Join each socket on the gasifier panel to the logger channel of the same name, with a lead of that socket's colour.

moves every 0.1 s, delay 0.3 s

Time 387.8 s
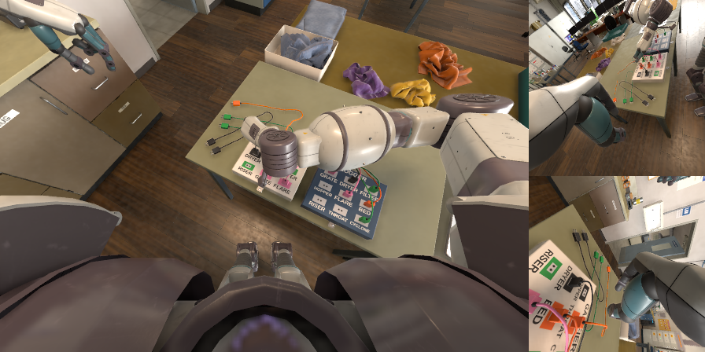C568 R502630345534576555420492560019t522530653i523586655m509554593e618585321 L387586367499600500404499473019t521469653i522414655m509445593e335559259 E500569

R469504513485505512500e484509504
R469504513486505513500e485510503
R469504513487505513500
R470507513487505513500
R472512512487505514500
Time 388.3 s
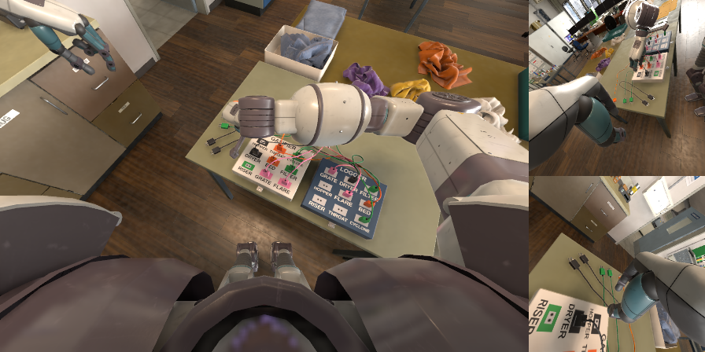C568 R482633352518595524429496570019t522530653i523586655m509554593e607589326 L387586367499600500404499473019t521469653i522414655m509445593e335560259 E500569

R474518511487506514500
R479526510488506514500
R484531509488505515500e501522483
R490535507489505515500e507523479
R495537506489506515500e509524476
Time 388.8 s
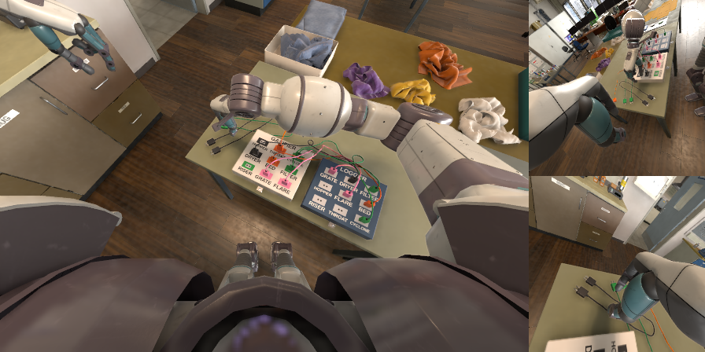C568 R466639357495600498438499578019t522530653i523586655m509554593e599597324 L387586367499600500404499473019t521469653i522414655m509445593e335559259 E500569

R499536503489506516500e511524474
R501530503490505516500
R502522502492504513500
R503515501494504510500
R502508500
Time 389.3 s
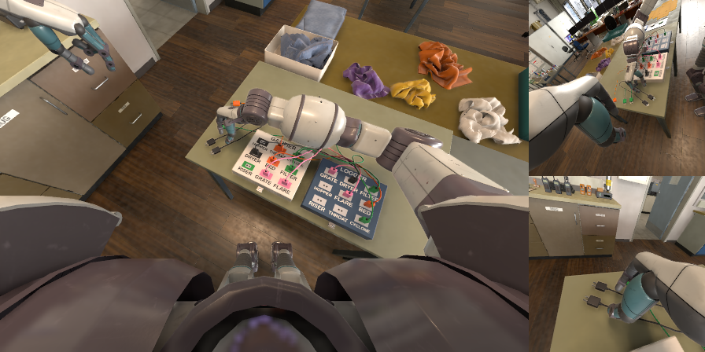C568 R460657359467592478446501584019t522530653i523586655m509554593e601609314 L386586367499600500404499473019t521469653i522414655m509445593e335559259 E500569

R500504499499501502500
hold
hold
hold
hold
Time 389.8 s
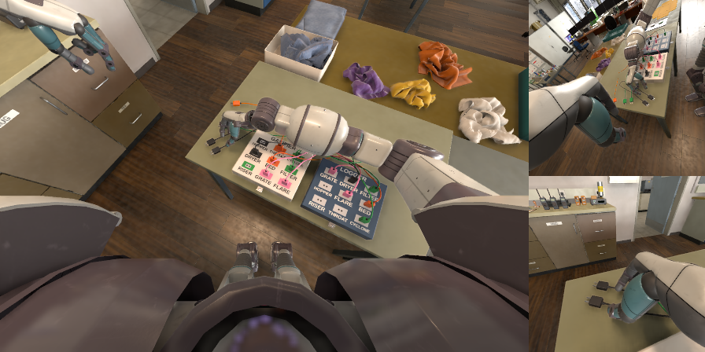C568 R460662360455585472450502587019t522530653i523586655m509554593e604614308 L386586367499600500404499473019t521469653i522414655m509445593e335559259 E500569

R497502498499499502500
R493505494498499503500
R487508490497499504500
R483511488497499505500
R485513489498499505500
R489515492498499505500
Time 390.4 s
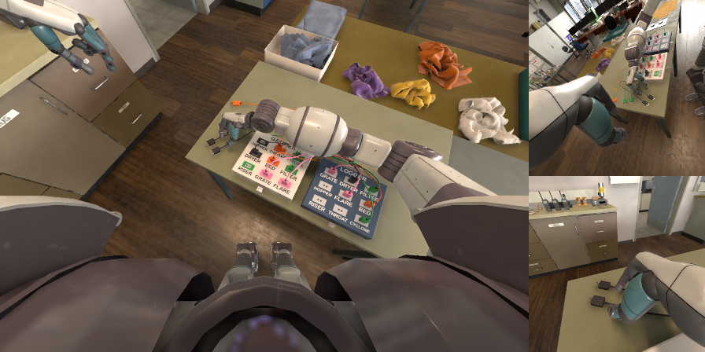C568 R459663358454584471449502586019t522530653i523586655m509554593e604615307 L386586367499600500404499473019t521469653i522414655m509445593e335559259 E500569

R493511495498499504500
R497508498498499503500
R500505500499499502500
Rt499500500
R500504499499500500500
